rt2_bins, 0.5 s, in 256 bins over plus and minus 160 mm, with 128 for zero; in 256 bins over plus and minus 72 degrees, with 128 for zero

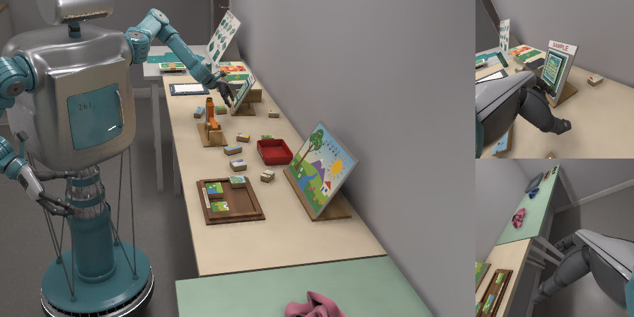R 386 -275 156, 44 82 -36, 71 -56 -41, 96, tips 15 -12 123, 21 106 124, 4 106 125. L 169 674 94, 46 25 -85, 49 -87 0, 41, tips 15 -8 124, 15 -85 126, 6 -43 74. Base. Camera 1398 -843 842, -54 70 -47, 78 63 3

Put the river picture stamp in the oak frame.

0 128 128 128 128 128 128 0 128 128 128 128 128 128 128 128 128 51 142 113 128 128 165 145 128 128 128 128 128 128 128 128 128 128 128 128
